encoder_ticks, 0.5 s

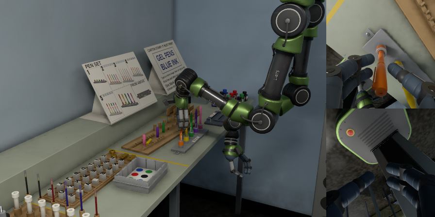R joints -41 -5 81 29 -63 161, 250 43 735, -50 -6 -87, -44 -84 32, 17, tips 0 -18 145, 12 16 147, -12 16 147. L joints 0 4 112 29 -89 136, 515 168 968, 0 1 -100, 63 -77 -1, 20, tips 0 19 146, 12 -17 147, -12 -18 146. Torso joints 703. Base. Camera -114 1621 1545, 42 -86 -30, -90 -44 0
1577,1994,2972,2377,1329,3883,17,0,-18,145,12,16,147,-12,16,147,2048,2098,3324,2382,1037,3595,20,0,19,146,12,-17,147,-12,-18,146,703,0,0,2048

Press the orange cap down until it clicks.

1578,1995,2971,2377,1329,3882,17,0,-18,145,12,16,147,-12,16,146,2049,2068,3235,2389,1142,3535,25,0,22,146,12,-20,147,-12,-20,146,703,0,0,2048
